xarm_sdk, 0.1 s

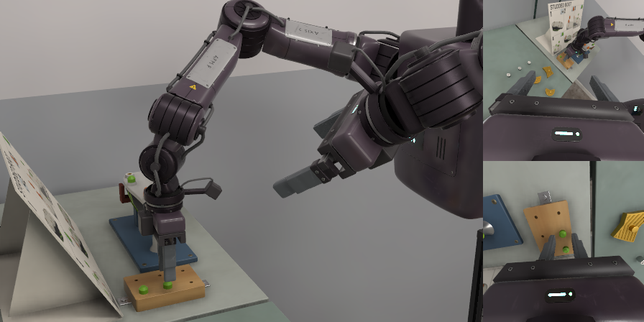R 555 -151 62, 1 0 -100, 3 100 0, 32. L 457 206 376, 36 -76 -55, -72 -60 36, 110. Base. Camera 808 945 656, -32 -89 -33, -94 34 -1
right.set_servo_cartesian([555.1, -150.6, 62.1, 179.9, 0.3, 178.3])
right.set_gripper_position(245)
left.set_servo_cartesian([456.8, 205.7, 376.3, 146.8, -49.2, -23.7])
left.set_gripper_position(850)
base.move(0.0, 0.0, 0.0)

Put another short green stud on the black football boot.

right.set_servo_cartesian([555.7, -151.0, 59.0, 179.9, 0.3, 178.3])
left.set_servo_cartesian([456.7, 205.4, 376.4, 146.9, -49.2, -23.8])
